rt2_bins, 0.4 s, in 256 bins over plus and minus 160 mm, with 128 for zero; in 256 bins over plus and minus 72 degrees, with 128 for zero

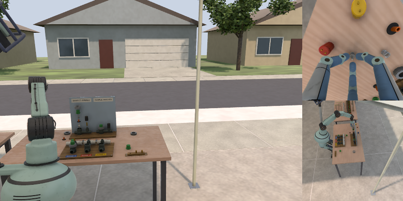R 548 239 33, 0 0 -100, 16 -99 0, 19, tips 0 -17 147, 15 9 146, -15 9 146. Base. Camera -1206 -464 685, 97 -8 -23, -9 -100 -1

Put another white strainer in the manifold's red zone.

0 128 128 128 128 128 128 238 128 132 129 125 126 128 131 126 128 128 128 128
